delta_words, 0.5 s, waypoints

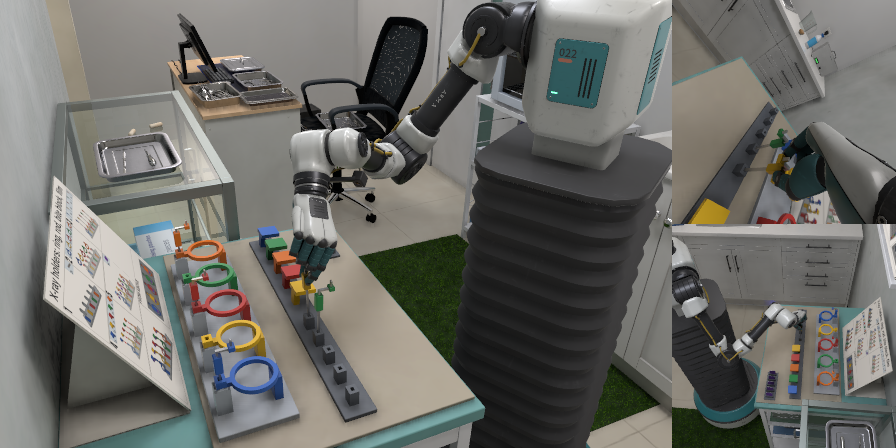R -56 554 832, -32 93 -17, 37 -4 -93, 2, tips 15 34 124, 16 57 126, 7 45 63, -10 41 57, -22 41 51. Base. Camera 686, 0 48 88, 100 1 0

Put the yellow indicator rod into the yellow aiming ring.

R up 25 close 2t501513496i502488496m500500500r499501499l500501499 B500500500
